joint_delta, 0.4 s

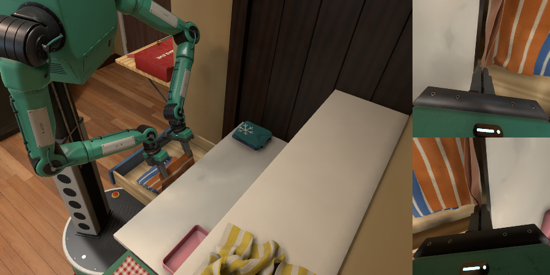R joints -9 5 -48 90 -25 -75 -12, 336 -31 815, 34 -15 -93, 84 -39 37, 3. L joints 50 31 -118 96 11 -46 -11, 409 112 828, 34 -19 -92, -79 48 -39, 3. Torso joints 925. Base. Camera 649 -884 1812, -12 75 -66, 98 18 3

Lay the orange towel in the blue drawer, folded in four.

R481485468455406530569497 L434535516501334513579497 T499 B500500500
